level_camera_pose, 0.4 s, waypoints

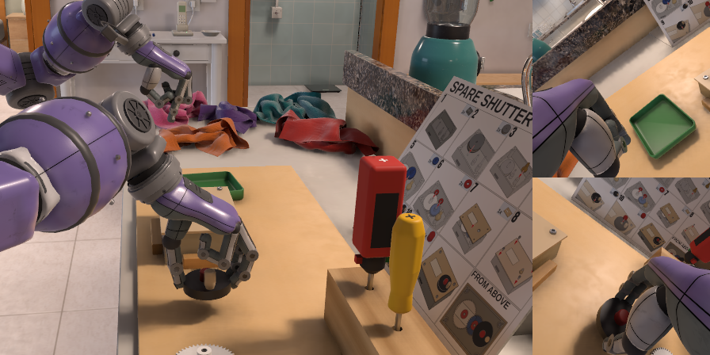R -61 386 716, 0 100 0, 98 0 19, 49, tips 15 14 124, 23 77 125, 7 79 125, -10 43 56. L -167 296 1163, 1 100 0, -98 1 -19, 0, tips 21 -44 80, 17 -47 124, 6 -44 74, -10 -40 66. Base. Camera 445, 1 33 94, 100 -3 0
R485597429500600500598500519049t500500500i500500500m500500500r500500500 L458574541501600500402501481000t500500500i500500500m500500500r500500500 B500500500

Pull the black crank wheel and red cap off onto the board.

R485603429500600500598500519034t504545485i497477494m500478493 Lt501500501i500499500
